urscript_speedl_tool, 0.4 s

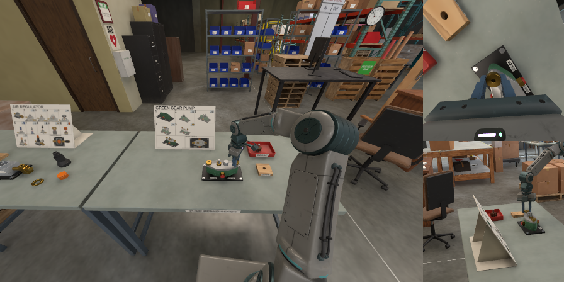R 134 560 552, 2 100 0, -51 1 -86, 30. Camera 649, 0 60 80, 100 0 0

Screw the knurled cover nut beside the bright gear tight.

speedl(in_tool([0.000, -0.001, 0.000, -0.02, -0.01, 2.00]), a=5)
rq_move(207)
